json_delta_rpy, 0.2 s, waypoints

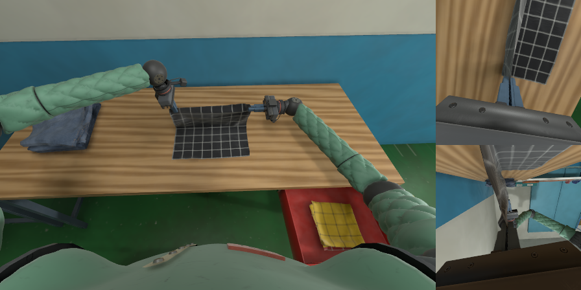R 786 -157 967, -7 100 1, -98 -6 -19, 2. L 765 198 982, 12 -16 -98, -99 -3 -12, 2. Base. Head 0 54. Camera 137 0 1585, 58 0 -82, 0 -100 0

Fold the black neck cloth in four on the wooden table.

{"right": {"position": {"x": -23.5, "y": 0.3, "z": -19.1}, "rotation": {"roll": -1.1, "pitch": -5.9, "yaw": 2.1}, "grip": 0.00}, "left": {"position": {"x": -26.4, "y": 0.3, "z": -21.5}, "rotation": {"roll": 0.0, "pitch": -2.4, "yaw": 0.0}, "grip": 0.00}, "head": {"pan": 0.0, "tilt": -0.1}}
